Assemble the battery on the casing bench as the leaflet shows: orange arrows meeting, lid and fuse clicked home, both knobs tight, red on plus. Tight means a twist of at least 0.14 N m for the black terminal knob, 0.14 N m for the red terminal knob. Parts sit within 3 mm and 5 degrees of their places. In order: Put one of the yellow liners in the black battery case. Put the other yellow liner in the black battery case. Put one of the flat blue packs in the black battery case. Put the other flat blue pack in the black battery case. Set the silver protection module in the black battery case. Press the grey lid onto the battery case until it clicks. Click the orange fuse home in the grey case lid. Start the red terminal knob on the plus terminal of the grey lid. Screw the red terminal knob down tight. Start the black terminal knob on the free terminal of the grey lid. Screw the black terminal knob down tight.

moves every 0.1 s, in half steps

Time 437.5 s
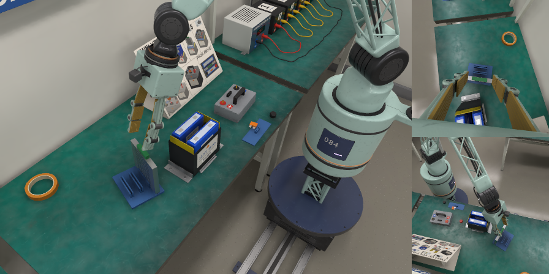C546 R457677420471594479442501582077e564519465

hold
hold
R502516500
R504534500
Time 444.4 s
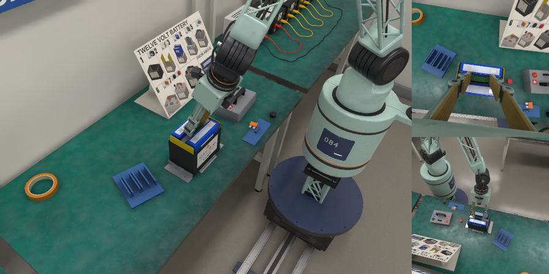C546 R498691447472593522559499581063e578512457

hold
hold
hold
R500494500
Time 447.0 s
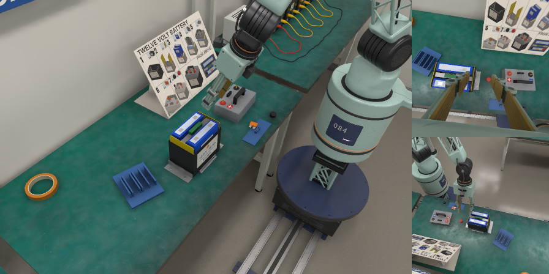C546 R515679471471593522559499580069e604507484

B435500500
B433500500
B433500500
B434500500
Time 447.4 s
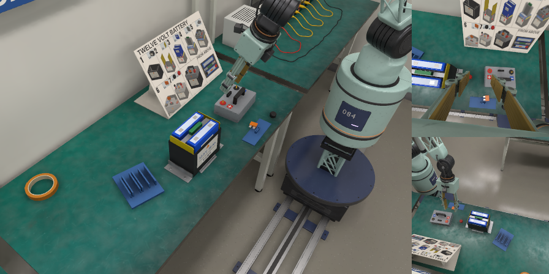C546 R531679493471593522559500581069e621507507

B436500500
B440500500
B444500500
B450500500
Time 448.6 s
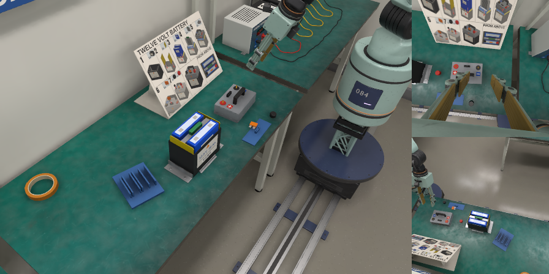C546 R556679528471593522559500581069e646507541

hold
R485514489500498500531
R467530476
R448554461500494498500
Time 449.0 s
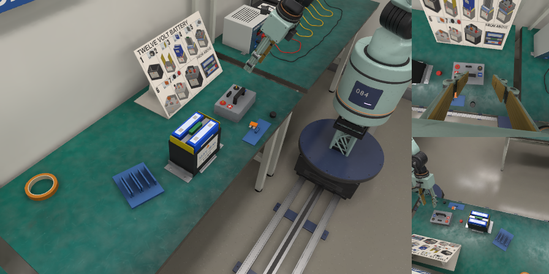C546 R553682526471593521559500581084e642509539

R441568453500492500500
R450576461500490500500
R469570474498492502500
R485550487
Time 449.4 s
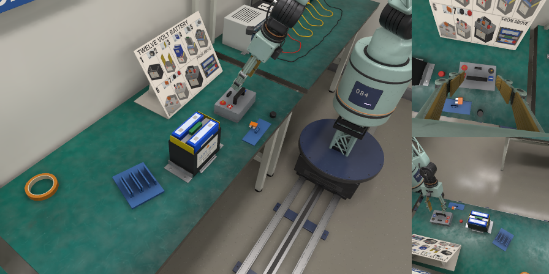C546 R543697518471594521554498584100e627520531

R492532492496496504500
R496516496
hold
R500500500
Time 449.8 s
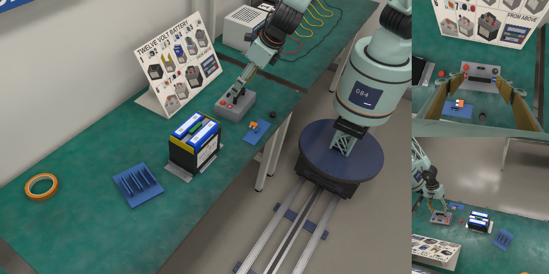C546 R542701517470593519553500585100e624522529

hold
R502502500
R502516502
R502534502
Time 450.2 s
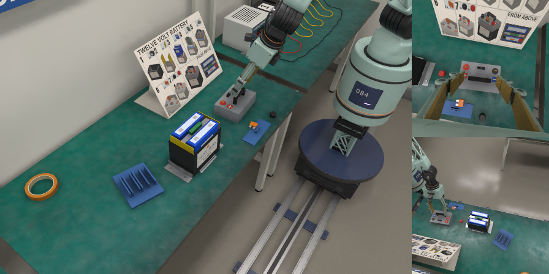C546 R542702517469593519553500585100e623523529

R500548502
R500552500
R500540500
R498526498
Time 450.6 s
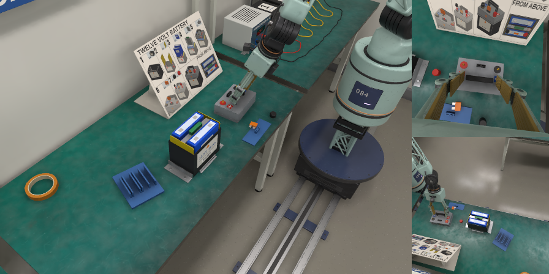C546 R542712518470593519553500585100e617529526

R498510498
hold
hold
R500500500500500500472
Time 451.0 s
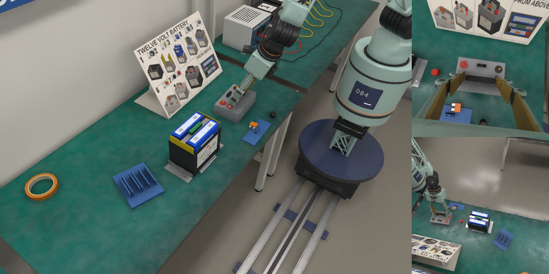C546 R542714517469593519553500585100e616530526

R500500500
hold
hold
hold
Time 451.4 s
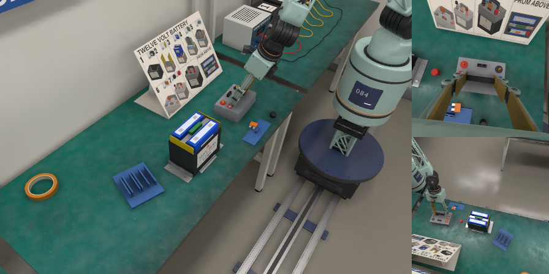C546 R542714517469593519553500585081e616530526

hold
hold
hold
R498478500
R496456500500496500500
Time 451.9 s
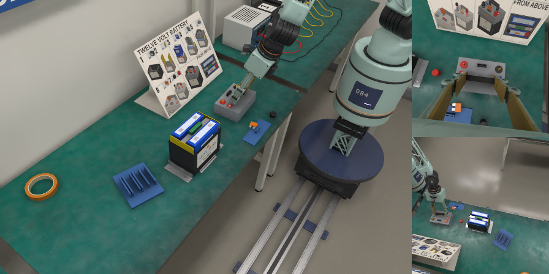C546 R542711517469593519552500585081e617529526

R498434500498486498500
R498430502498476496500
R498432500498468496500
R494440494498464498500
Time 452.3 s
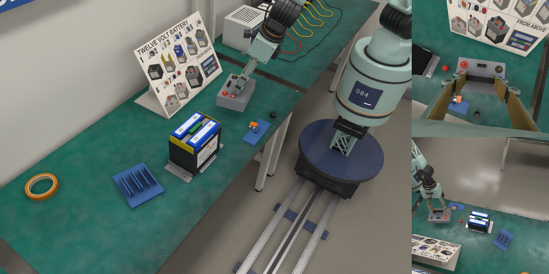C546 R541697517469594511535500594081e626520534

R493450488498460498500
R491456483498458500500
R485462479500458500500
R481464475500460502500
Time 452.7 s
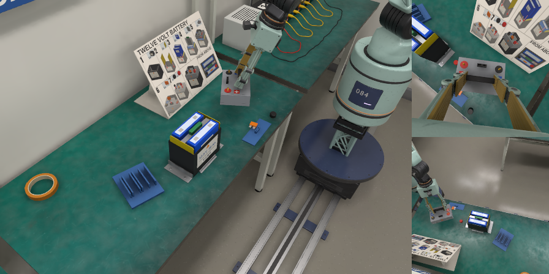C546 R539688513467594501506501600081e632515540

R480468471502460502500
R478470469502460504500
R472470464502460504500
R470470462502460504500
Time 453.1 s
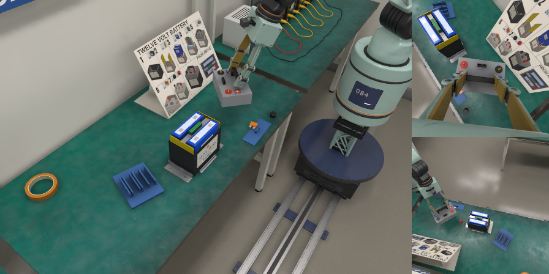C546 R534682506467594493477498597081e634513541

R468472460502460502500
R470474460502460502500
R468478460500458500500
R468478460500456500500
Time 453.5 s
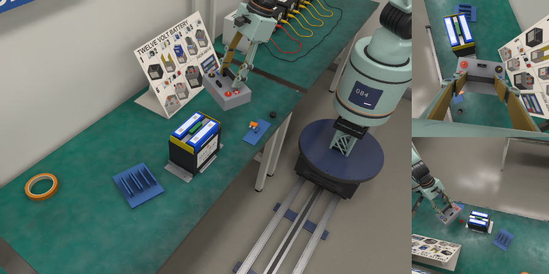C546 R527677498470594486449497586081e632514541

R468482460500454500500
R470484458500454500500
R468484460498450500500
R468482458496446498500
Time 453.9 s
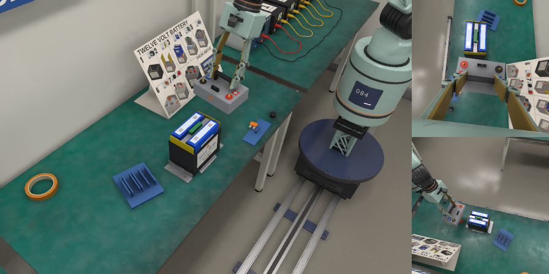C546 R521673489479595477422497562081e626518541

R465482454496440498500
R461480450494434500500
R455480443494428500500
R452478435492422502500
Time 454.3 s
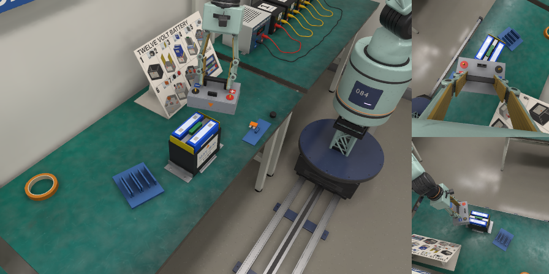C546 R512669478495595469401501517081e614527539

R450478429492418502500
R452478427494418504500
R454484431494422504500
R458490436494426502500
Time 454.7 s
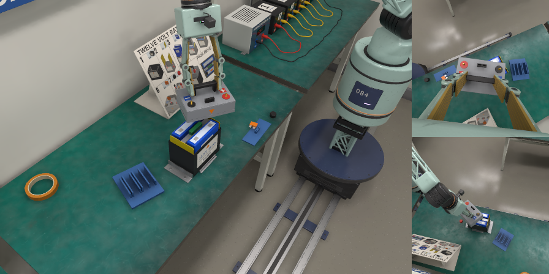C546 R502664463514594469409500458081e597545530

R459498440494436502500
R461508440496444502500
R469524450496454502500
R476544463498462500500
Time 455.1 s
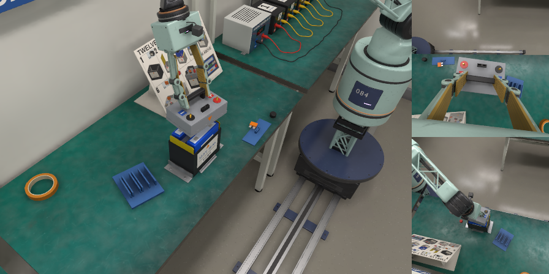C546 R495666452525594476433500426081e583568519

R487546479498474498500
R496538492500486498500
R500520500500494500500
hold
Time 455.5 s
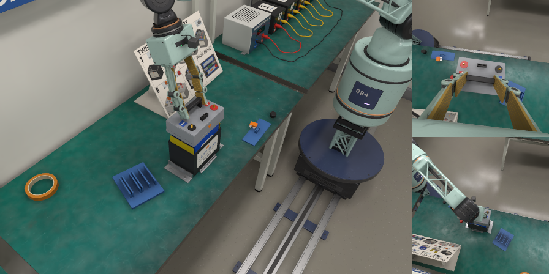C546 R494673450529593479441500419081e577580515

hold
hold
R502508500
R502520500500500498500
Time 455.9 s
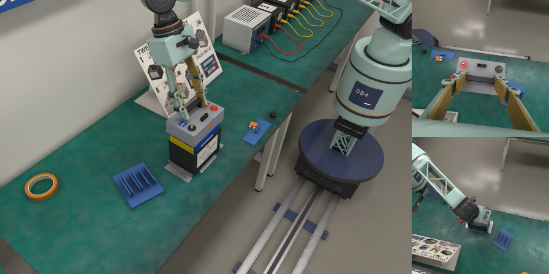C546 R494674450528594479441500420081e578580515

R502534500
R502540502
R502538502
R498530500
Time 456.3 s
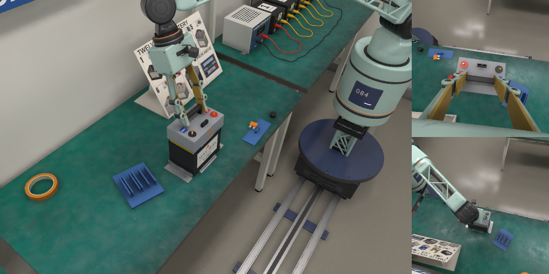C546 R494681450529593479441500420081e577582515

R500528498
R500522498
R500520500
R500522502
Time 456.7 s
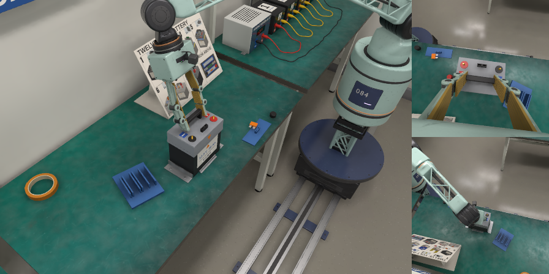C546 R494686450530593479441501419081e576584514

R500524502
R500528500
hold
hold
R502520500
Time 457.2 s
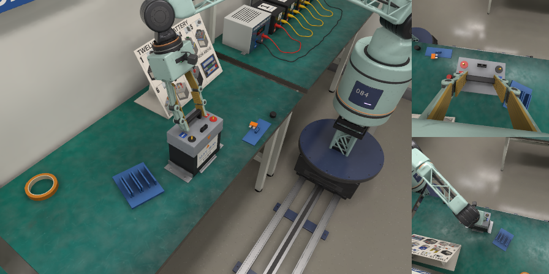C546 R494686450530593479441501419081e575585514

R502512500
R502510500
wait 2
R500502502
R500498502
R502496502
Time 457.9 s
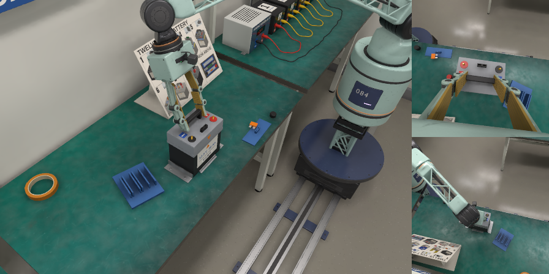C546 R494686450530593479441500419081e575585514

hold
hold
R500498500500500500500
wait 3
R500500500500500500513
hold
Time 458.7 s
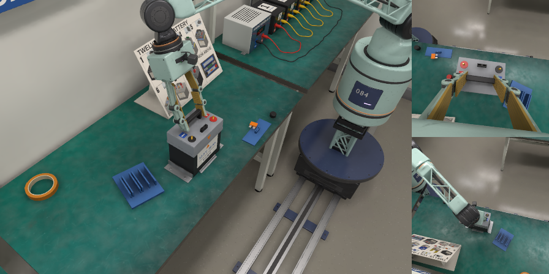C546 R494686450530593479441501419081e575585514

hold
hold
R500490500
R498470500500500502500
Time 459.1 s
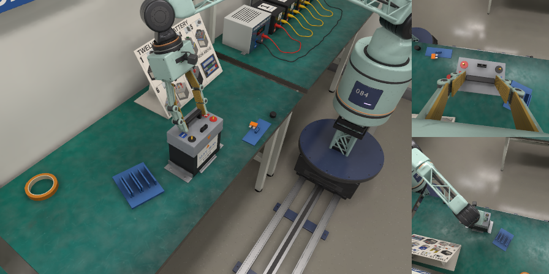C546 R494685450530593479441501419094e575584514

R498444500
R500424500500502502500
R508424504502506500460
R525442515504514500460
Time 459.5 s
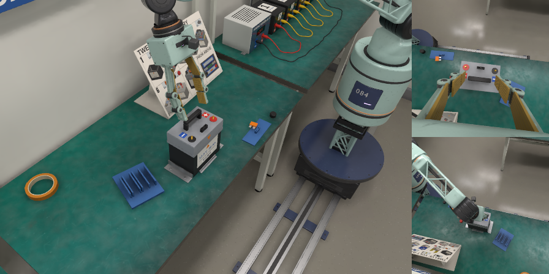C546 R494671450528594478439500421094e578578515

R541470524506524502460
R548490529510538507460
R546502529514550509466
R541510526517560511500
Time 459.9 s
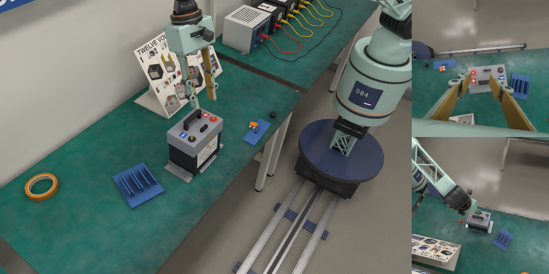C546 R504668455519596478420502440054e592556520

R533514524521564511500
R529514520524564509500
R525514517524562507500
R521516517522560505500
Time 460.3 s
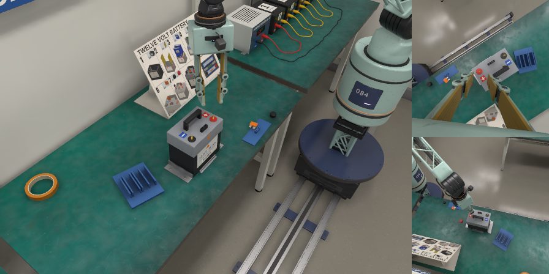C546 R510672460504599486401502483046e604542520

R523516517522560503500
R525518517522562499500
R525520519522564495500
R525522521522566493500
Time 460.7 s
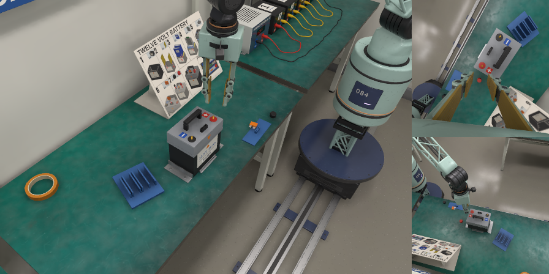C546 R515675464501600500404501529046e608540516

R529522524523570489500
R531524526523574485500
R532526530521580481500
R534528530517582477500
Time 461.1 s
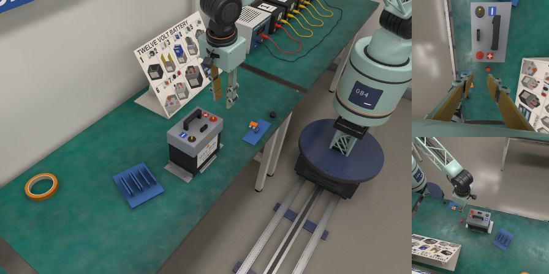C546 R522680469513599511433500574046e604546513

R538526532513582475500
R540526532512582473500
R542524530508582470500
R542524530502582470500
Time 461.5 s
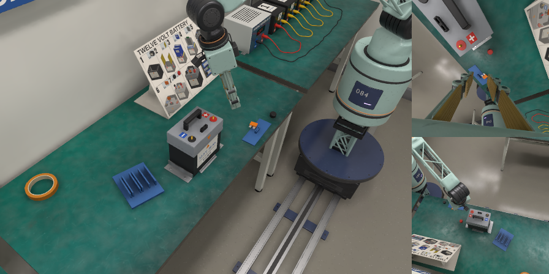C546 R530686476534594505487499599046e596552518

R542524530498582470500
R544522529492584469500
R545522527488584471500
R545522527485584475500
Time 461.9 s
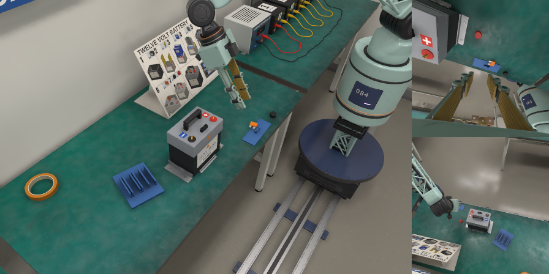C546 R540691482547585477546499589046e591551533

R543522524483582477500
R541520524479580481500
R537522520479578485500
R531520516479570489500
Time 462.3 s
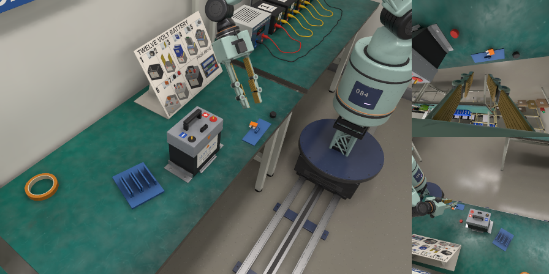C546 R549696486534574441587499549046e594542550

R525520513480564493500
R519518513484556495500
R517518513486550497500
R513520511486548499500
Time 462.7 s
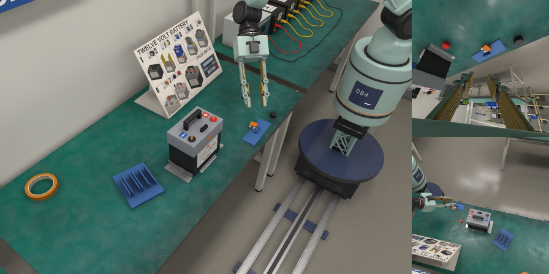C546 R554700489507564423600498508046e596539559

R515520511488544499500
R517520511488542499500
R519526511488542501500
R519532513490542503500
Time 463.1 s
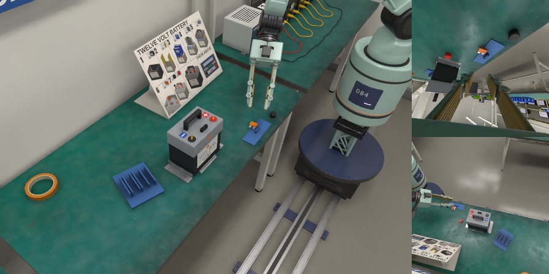C546 R557705491481556419597498476046e593541561

R515540513492536504500
R507540512492528504500
R497532510494518504500
R492520506498510504500
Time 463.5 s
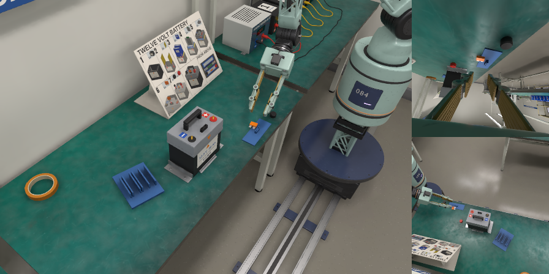C546 R559712494462551422590499456046e584551558

R494508502
R498504500
hold
hold
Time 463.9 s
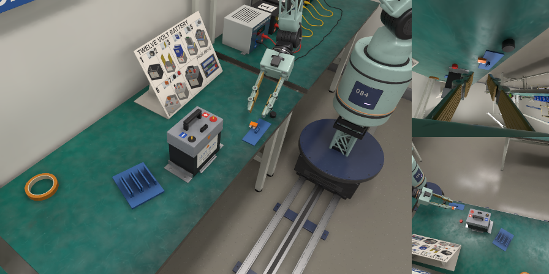C546 R558713494461550423589500454046e583553558

R500518500
R500536502
R498552502
R500552500
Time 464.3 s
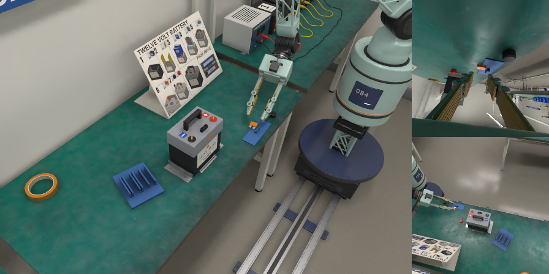C546 R558721494461550423589500455046e578560558

R500542500
R500526500
hold
hold
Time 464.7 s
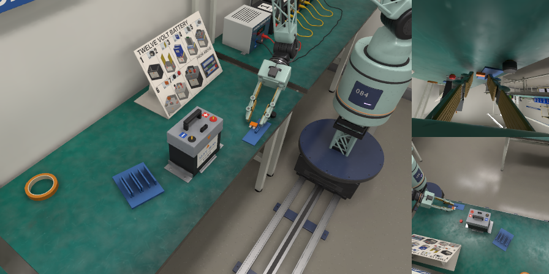C546 R558726494461550423589500455046e573567557

hold
R500500500500502500474
hold
hold
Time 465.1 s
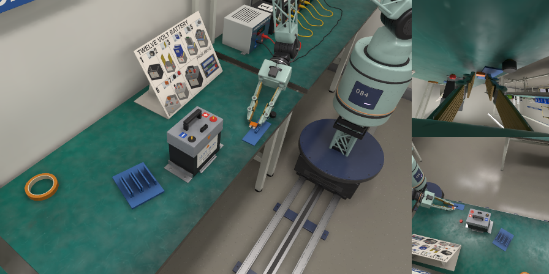C546 R558726494460550423589500454029e574567557

hold
hold
hold
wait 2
R498476498502498500500
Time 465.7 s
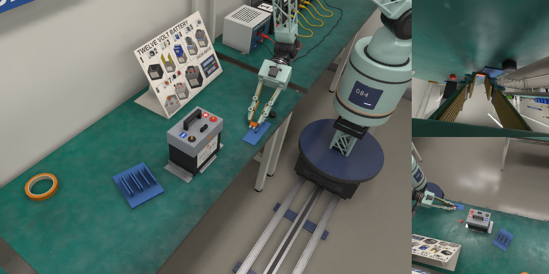C546 R558726494460550423589500454028e574567557

R494450496
R489434487508490498500
R479434479514484497500
R473432474516482495500
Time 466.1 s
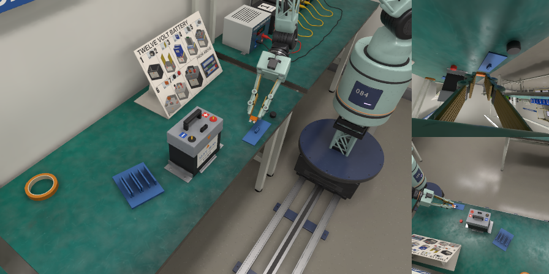C546 R556714491465554423591501460028e585551557

R475438475520480493500
R478450471527476491500
R478462471529476492500
R477468475528478494500
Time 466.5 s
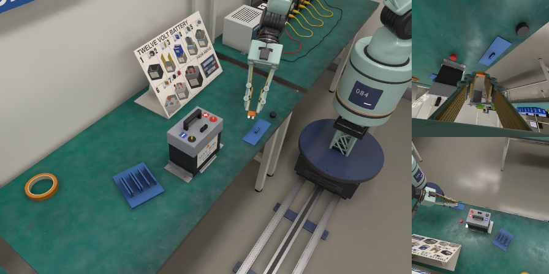C546 R551703486482568429597500476028e602534553

R481472477526480495500
R483474475524480497500
R481476475524480497500
R477476473524480499500
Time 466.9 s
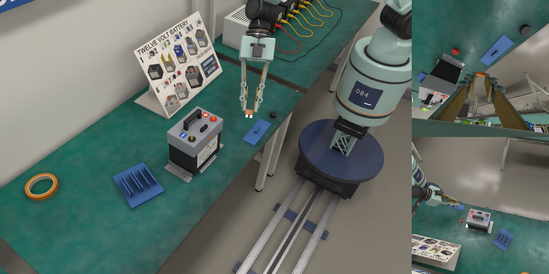C546 R547698481494580441600500491028e610528546

R476476471524478499500
R476474469526478501500
R474474466526476503500
R472472462528474506500
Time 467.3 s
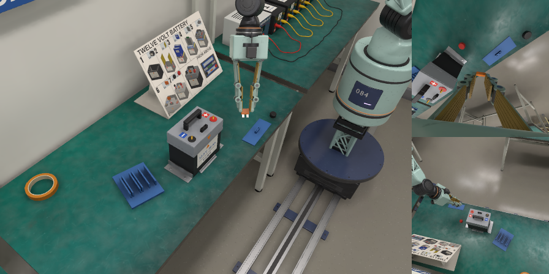C546 R541692474503590456600501508028e613528538

R466472458532472506500
R465468454534470508500
R461464448537466512500
R455462441541460516500
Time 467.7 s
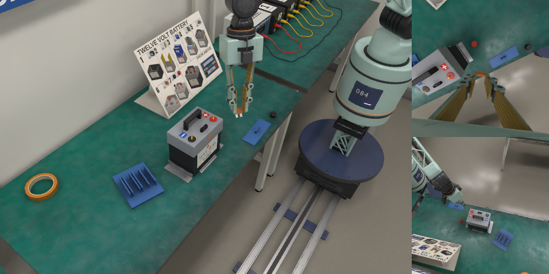C546 R533685465506598480595500531028e613532524

R451458437547456523500
R446454433550450531500
R442452429552448537500
R436460430548448541500
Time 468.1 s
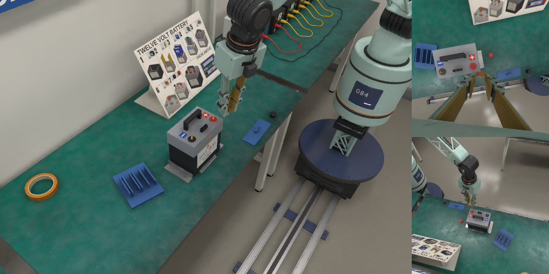C546 R522674451490599513579500562028e616541503

R438478434542454540500
R445504449530464534500
R458528466519476525500
R475536487
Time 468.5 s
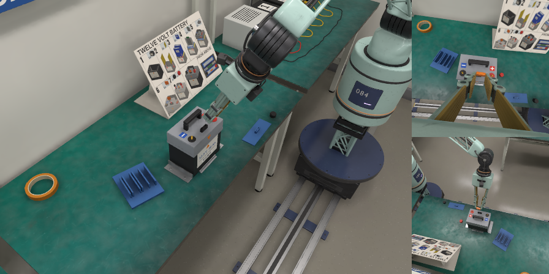C546 R510673440464589530561498579028e619549488

R490530495502494506500
hold
hold
hold
